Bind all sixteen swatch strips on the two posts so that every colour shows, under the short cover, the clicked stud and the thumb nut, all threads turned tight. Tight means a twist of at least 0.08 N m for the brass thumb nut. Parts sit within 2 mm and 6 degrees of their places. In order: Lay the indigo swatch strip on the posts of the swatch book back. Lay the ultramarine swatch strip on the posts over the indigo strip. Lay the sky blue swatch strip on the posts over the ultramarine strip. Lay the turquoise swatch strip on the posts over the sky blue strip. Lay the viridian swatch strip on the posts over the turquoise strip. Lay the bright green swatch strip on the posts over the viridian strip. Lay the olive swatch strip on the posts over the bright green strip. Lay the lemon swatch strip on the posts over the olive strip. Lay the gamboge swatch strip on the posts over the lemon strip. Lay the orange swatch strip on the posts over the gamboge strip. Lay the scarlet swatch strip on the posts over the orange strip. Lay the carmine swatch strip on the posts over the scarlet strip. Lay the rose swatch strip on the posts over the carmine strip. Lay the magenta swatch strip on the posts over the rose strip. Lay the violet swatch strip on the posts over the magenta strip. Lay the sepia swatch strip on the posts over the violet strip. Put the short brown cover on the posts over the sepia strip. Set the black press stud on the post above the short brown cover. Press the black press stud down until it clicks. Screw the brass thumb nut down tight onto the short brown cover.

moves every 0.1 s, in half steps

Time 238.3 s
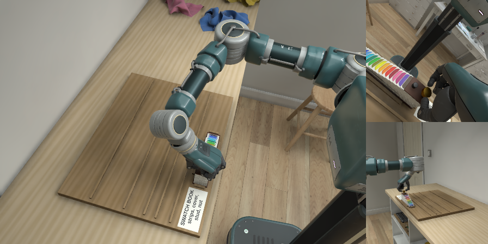C549 R527680364500600499600500499014t517527607i517567608m506544574r490540566l479539560e542619429

R503500500503376503500e478480422
R503500500503376503500e485462435
R503498500503378503500e491444445
R503498500501398502500
R501500502500424500500
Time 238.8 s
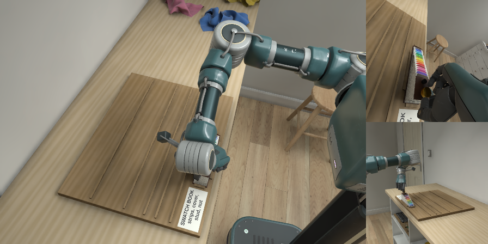C549 R528680364499600499552501585014t517527607i517567608m506544574r490540566l479539560e538610414

R500500500500458500500
R500500500501482502500
hold
hold
Rt500502500i500498500
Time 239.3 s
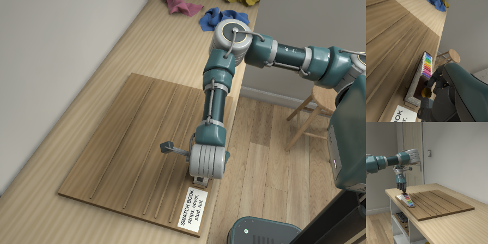C549 R528680364499600499534501594014t517527607i517567608m506544574r490540566l479539560e538609414

R503500497500504500500t500505500i500495500e500494497
R503500497500524500500
R502500496500552500500t500502500i500495500
R502500499500584500500t500498500i500499500e501520517
R502500499500608500500t501501498i501497498m500500499l500500499
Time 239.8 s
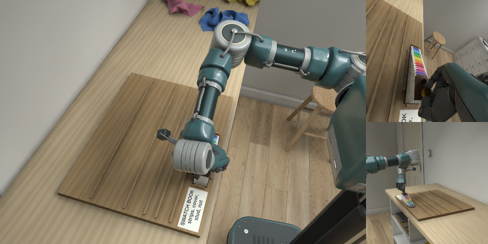C549 R528680364499600500570501571010t517529607i518563608m506544574r490540566l479539560e538611415

R500500497500620500500t501505497i501494497m500500497r500500497l500500497e509520549
R500500497500622500500t501508496i501492496
R500498497500622500500t501507498i501493497m500500497r500500497l501500497e520510572
R502500499500624500500t501508497i502491496m500500497r500500497l501501498
R500500500500624500500m500500497l501501498e536502592
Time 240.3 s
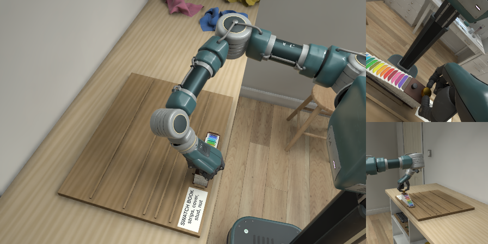C549 R527680364499600501596501471008t517531606i518562608m507544570r491540562l479540555e543614431

R500500500500624500500m500500497r500500497l500500498
R500500500501622502500m500500497l500500498e551482590
R502500499500620503500m500500497r499500497l500500498
R502500499500614503500e554462572
R503500500500608503500m500500497r500501498l500501498
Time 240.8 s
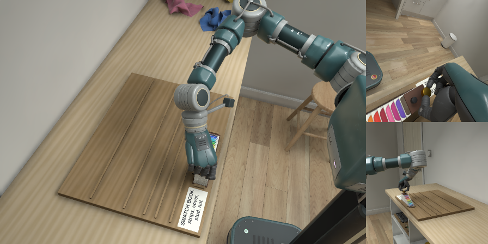C549 R527680364500600501523501403008t517531606i519562608m507544565r490540558l479540553e555610452

R504500499498586501500e533438527
R503500497498560501500
R503500497501542502500m500501499r499501499l500501499e508438488
R503500497501534502500e504430476
R503500497501534502500
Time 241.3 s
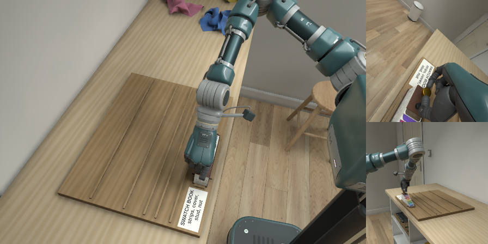C549 R526680364500600501475501403008t517531606i519562608m507545563r490542556l478542551e560593453

R503500497501534502500r500502499e501428460
R504500499501534502500e502448467
R506502498500538500500e503498503
R506502498499546498500e503558539
R503502497499552498500e503598557
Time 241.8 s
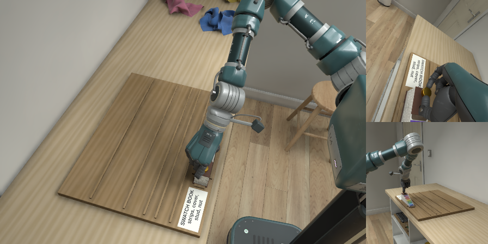C549 R527680364500600501444500417008t517531606i519562608m507545563r490543556l478542551e560587450

R502502499500554500500e500598544
R502502499501558502500
R502502499503576500500
R503502497502596499500e460540463
R503502497500612500500
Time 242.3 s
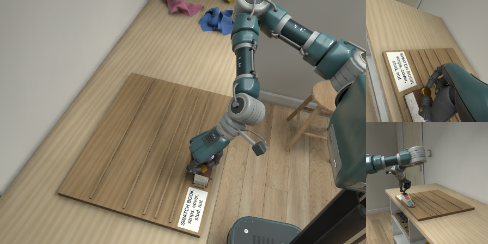C549 R527680365501600500408501460008t517531606i519562608m507545563r490543556l478542551e556604453

R503502497501620502500e435528411
R503500497503608500500e443514405
R503500497503584500500e459502422
R502500499503552500500
hold
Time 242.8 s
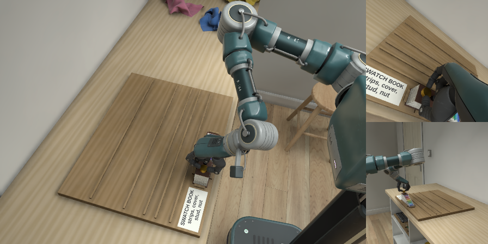C549 R527680365499600500408500539008t517531606i518562608m507545563r490543556l478542551e544607434

R502500499502506499500
hold
Rt502507497i501491496
Rt501503499i500496499
R502502499t500499500i500501500
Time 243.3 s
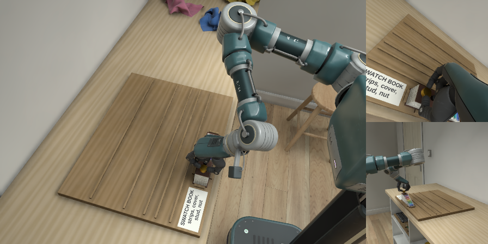C549 R527680365500600500408500540008t517531607i518562608m507545563r490543556l478542551e544608433

hold
Rt500498500i500502500
R502500499500484500500t500497500i500503500
R500498497500458500500t500497500i500503500
R502498499500426500500t500497500e535478565
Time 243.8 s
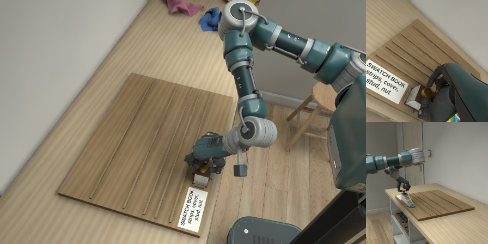C549 R527680365500600500402500522014t517527606i518566608m507545563r490543556l478542551e546607436

R502498499500398500500t500499500m500499504r500498504l500499503
R503500497500384500500i499501500m500498507r500499504e563476593
R502500496500380500500t500501500m500499508r500498507l501498506
R501498494500396500500m500500506r500500504l500499503e547462552
R499496496497420500500m500501504r500500503l500500503
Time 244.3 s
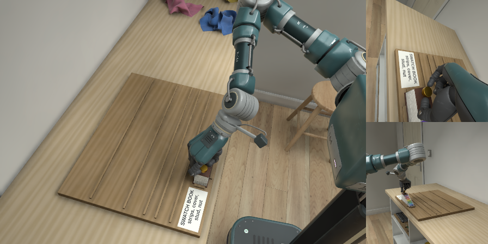C549 R527681365500600502425501434014t517527606i517567608m507543572r490541562l478540556e558600454

R502498496497438500500m500500503r500500502l500500502e515450496
R502500496499444498500r500500502e505430475
R500498497500448500500
R497498497498454501500r500500502l501500501e499464480
R499498498500458503500r500499501e499524511
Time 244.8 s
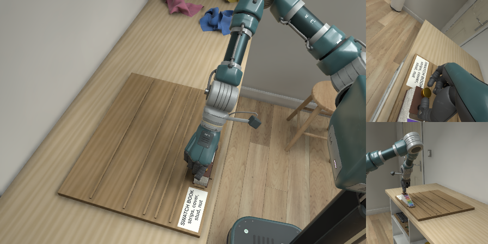C549 R526680364500600501462501408014t517527606i517567608m507543574r490541565l479540558e560586449

R503502497500458500500r500499501e498572535
R504500499500458500500l500499501e500592541
R503500497500458500500e499592534
R502500496500456500500
R503500495502438499500
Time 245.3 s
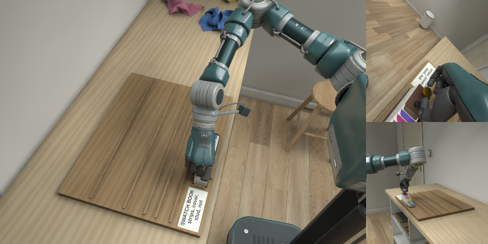C549 R527680364499600501494501400014t517527606i517567608m507543574r490540566l479539560e559605457

R503500495500416500500
R502500496500398500500e458550452
R503502497500386500500
R505498496500378500500e446520418
R505498496500376500500
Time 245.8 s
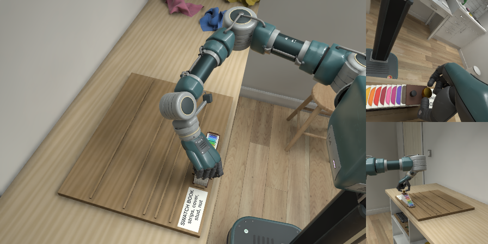C549 R527680364499600500573501432014t517527606i517567608m507543574r490540566l479539560e549616444

R503500497502376499500e450506401
R504502499502376499500e460498404
R503500500501376502500
R503500500501376502500e477488421
R503500500503376503500
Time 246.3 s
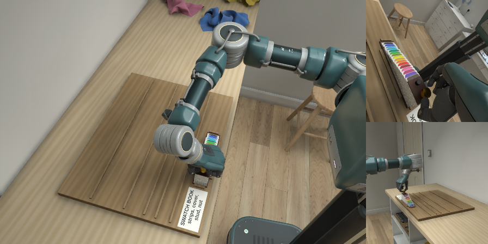C549 R528680364500600498594500533014t517527606i517567608m507543574r490540566l479539560e540616422

R501500502503376503500e490470446
R500500500503390503500e496448457
R498498501501412502500e499446467
R500498500501442502500
hold
